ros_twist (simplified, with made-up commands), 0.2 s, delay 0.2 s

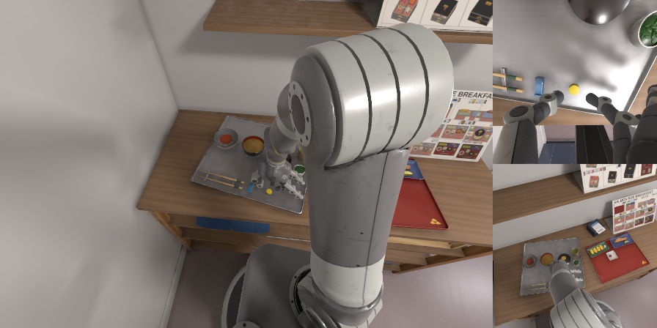R 411 150 57, 0 0 -100, 2 -100 0, 40, tips 0 -32 176, 30 124 157, 0 31 178, -30 122 160. Base. Camera 11 170 766, 56 11 -82, 19 -98 0

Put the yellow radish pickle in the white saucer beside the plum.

twist: {linear: {x: 0.000, y: 0.001, z: -0.058}, angular: {x: 0.00, y: 0.00, z: 0.00}}
gripper: {position: 0.040}
thumb: {thumb_x: 0.000, thumb_y: 0.000, thumb_z: 0.000}
index: {index_x: 0.000, index_y: 0.000, index_z: 0.000}
middle: {middle_x: 0.000, middle_y: 0.000, middle_z: 0.000}
ring: {ring_x: 0.000, ring_y: -0.005, ring_z: 0.005}
cmd_vel: {linear: {x: 0.000, y: 0.000}, angular: {z: 0.00}}
